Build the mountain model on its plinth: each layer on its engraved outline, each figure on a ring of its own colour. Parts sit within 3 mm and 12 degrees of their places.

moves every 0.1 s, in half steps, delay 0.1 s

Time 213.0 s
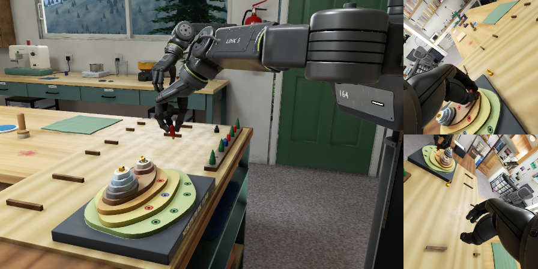C518 R476548523500600500435500424031t513518605i520561606m505561606r492534555l482533550e562505561 L486555432500600500596500471004t513470605i520456606m505451606r492465551l482466546e551507363

L429520397
L437526411
L449532427
L465536447
L479536467t501494498m500505497
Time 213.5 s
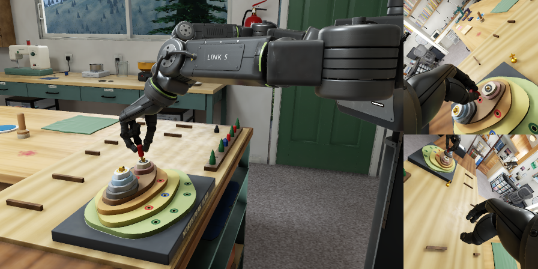C518 R476548523500600500435500424031t513518605i520561606m505561606r492534555l482533550e562506561 L472561413500600500596500471004t513470605i520456606m505451606r492465551l482466546e553511358

L492530481
hold
L502506497
hold
hold
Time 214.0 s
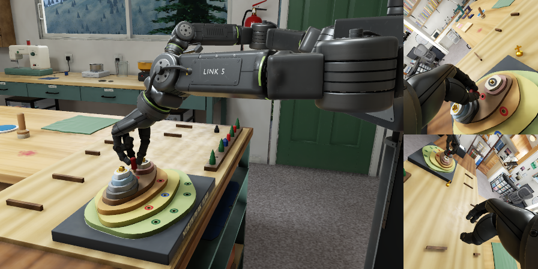C518 R476548523500600500435500424031t513518605i520561606m505561606r492534555l482533550e562506561 L470565410499600500596501471004t513470605i520456606m506452605r492465551l482466546e553515358

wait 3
L504500501496500505500
L506504502494500508500
L506506502493500510500
L506508502494500508500
L506512499
